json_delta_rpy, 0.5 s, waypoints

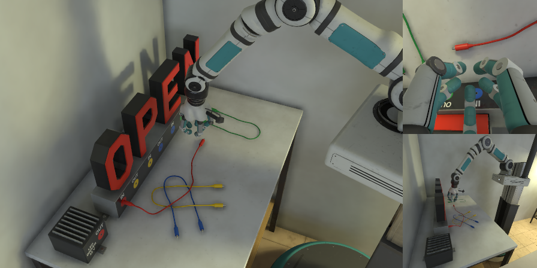R 654 141 95, 12 -10 -99, 78 63 4, 28, tips 0 -22 147, 21 -7 147, 13 18 146, -13 18 147, -21 -7 147. Base. Camera -34 977 1117, 44 -56 -70, -78 -62 0

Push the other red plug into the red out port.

{"arm": {"position": {"x": 4.6, "y": -26.8, "z": -7.1}, "rotation": {"roll": 1.3, "pitch": 5.5, "yaw": -6.3}, "thumb": {"thumb_x": 0.0, "thumb_y": -0.4, "thumb_z": 0.0}, "index": {"index_x": 0.4, "index_y": 0.0, "index_z": 0.2}, "middle": {"middle_x": 0.5, "middle_y": 0.5, "middle_z": 0.2}, "ring": {"ring_x": -0.3, "ring_y": 0.5, "ring_z": 0.2}, "little": {"little_x": -0.4, "little_y": 0.1, "little_z": 0.3}}, "base": {"forward": 0.1, "left": 0.0, "turn_left": 0.0}}
